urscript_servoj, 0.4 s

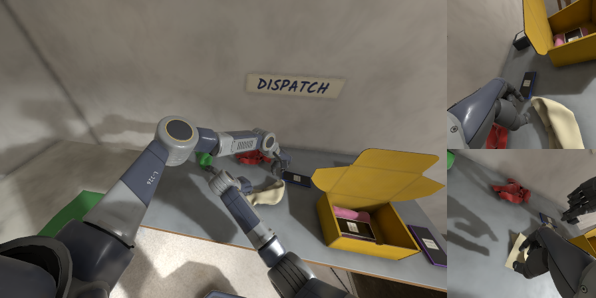R joints -30 35 -18 68 -27 -94 77, 521 19 49, 0 0 -100, 81 -59 0, 14, tips 15 27 125, 15 67 126, 6 44 74, -10 40 66, -22 39 59. L joints -10 90 -120 41 125 -35 -20, 611 -144 133, 1 0 -100, -52 85 0, 15, tips 15 -26 124, 15 -68 126, 7 -43 74, -10 -41 66, -22 -39 60. Torso joints 616. Base. Head 10 42. Camera 117 14 684, 73 13 -67, 17 -98 0
servoj([-0.5149, 0.6100, -0.3091, 1.1835, -0.4635, -1.6475, 1.3478]) # right
rq_move(219) # right
set_thumb([0.015, 0.027, 0.125]) # right
set_index([0.015, 0.067, 0.126]) # right
set_middle([0.006, 0.044, 0.074]) # right
set_ring([-0.010, 0.040, 0.066]) # right
set_little([-0.022, 0.039, 0.059]) # right
servoj([-0.1689, 1.5700, -2.0868, 0.7101, 2.1833, -0.6134, -0.3410]) # left
rq_move(216) # left
set_thumb([0.015, -0.026, 0.124]) # left
set_index([0.015, -0.068, 0.126]) # left
set_middle([0.007, -0.043, 0.074]) # left
set_ring([-0.010, -0.041, 0.066]) # left
set_little([-0.022, -0.039, 0.060]) # left
set_torso([0.616])
set_base([0.000, 0.000, 0.0000])
set_head([0.1747, 0.7346])

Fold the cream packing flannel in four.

servoj([-0.5156, 0.6002, -0.3097, 1.1647, -0.4654, -1.6233, 1.3625]) # right
rq_move(220) # right
set_middle([0.006, 0.043, 0.075]) # right
set_little([-0.021, 0.039, 0.060]) # right
servoj([-0.0303, 1.6038, -1.9768, 0.7605, 2.2185, -0.7319, -0.5392]) # left
set_middle([0.006, -0.044, 0.074]) # left
set_ring([-0.010, -0.041, 0.065]) # left
set_little([-0.021, -0.039, 0.060]) # left
